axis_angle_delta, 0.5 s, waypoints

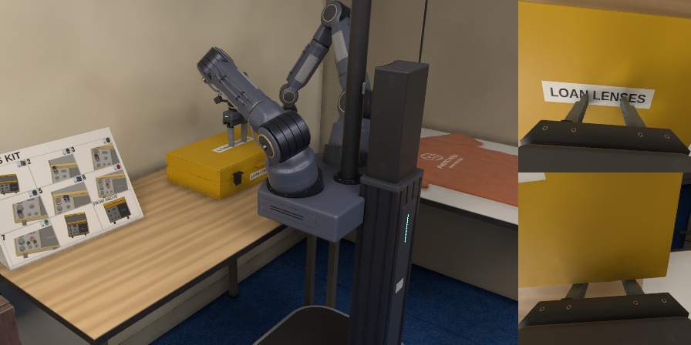R 373 -249 74, 0 0 -100, 0 -100 0, 56. L 507 -120 124, 0 0 -100, 0 -100 0, 58. Base. Camera -738 1296 778, 58 -72 -38, -78 -63 0

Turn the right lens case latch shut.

right position: -0.8 0.0 0.9; rotation: 0.11 -0.99 0.04 2.2; gripper: 6.6
left position: 0.0 0.1 -1.1; rotation: 0.95 0.27 0.16 0.2; gripper: 5.9
base: 0.0 0.0 0.0
